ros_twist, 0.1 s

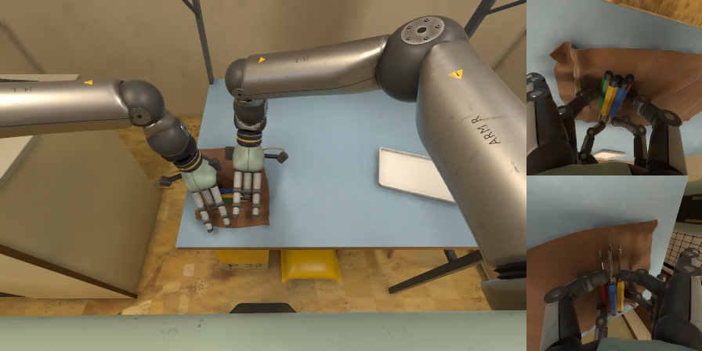R 455 40 20, -44 7 -90, -90 -1 44, 12, tips 0 -16 129, 23 95 135, 0 14 130, -23 98 133. L 455 117 22, 2 -26 -96, 99 12 -1, 37, tips 0 28 144, 23 -98 133, 0 -27 146, -23 -96 135. Base. Camera 128 1 576, 57 -1 -82, -1 -100 0

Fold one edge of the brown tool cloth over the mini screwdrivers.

right_twist: {linear: {x: 0.000, y: 0.000, z: 0.000}, angular: {x: 0.00, y: 0.00, z: 0.00}}
right_gripper: {position: 0.013}
right_thumb: {thumb_x: 0.000, thumb_y: 0.000, thumb_z: 0.000}
right_index: {index_x: 0.000, index_y: 0.000, index_z: 0.000}
right_middle: {middle_x: 0.000, middle_y: 0.000, middle_z: 0.000}
right_ring: {ring_x: 0.000, ring_y: 0.000, ring_z: 0.000}
left_twist: {linear: {x: 0.000, y: 0.000, z: 0.000}, angular: {x: 0.00, y: 0.00, z: 0.00}}
left_gripper: {position: 0.035}
left_thumb: {thumb_x: 0.000, thumb_y: 0.000, thumb_z: 0.000}
left_index: {index_x: 0.000, index_y: 0.000, index_z: 0.000}
left_middle: {middle_x: 0.000, middle_y: 0.000, middle_z: 0.000}
left_ring: {ring_x: 0.000, ring_y: 0.000, ring_z: 0.000}
cmd_vel: {linear: {x: 0.000, y: 0.000}, angular: {z: 0.00}}
